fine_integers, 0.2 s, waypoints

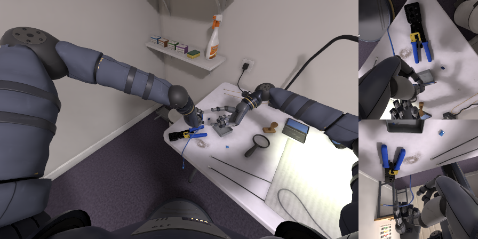R 492 -140 920, -5 100 -4, -52 -6 -86, 35, tips 15 14 126, 16 81 128, 5 46 94, -10 38 81, -20 36 66. L 516 -84 914, 59 -71 -37, 32 -21 92, 0, tips 16 -41 124, 17 -54 125, 6 -46 62, -10 -43 56, -22 -42 51. Base. Head 2 50. Camera 128 3 1323, 65 3 -76, 4 -100 0
49185,-14034,91977,-15810,3992,4574,3497,1457,1378,12639,1591,8108,12762,478,4642,9439,-1017,3774,8072,-2042,3568,6645,51612,-8441,91371,18108,7730,3814,0,1569,-4118,12440,1687,-5351,12535,634,-4553,6232,-1004,-4311,5561,-2184,-4169,5117,0,0,0,415,8652

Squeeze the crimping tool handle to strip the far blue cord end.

49247,-14029,92024,-15712,3877,4497,9600,1520,-1193,12314,2047,10514,12451,461,10289,12523,-1214,10447,12146,-2760,10020,10507,51600,-8521,91392,18203,7687,3825,0,1802,-5186,12061,1802,-4441,12189,634,-4551,6215,-1018,-4342,5541,-2143,-4167,5115,1,-1,5,410,8653
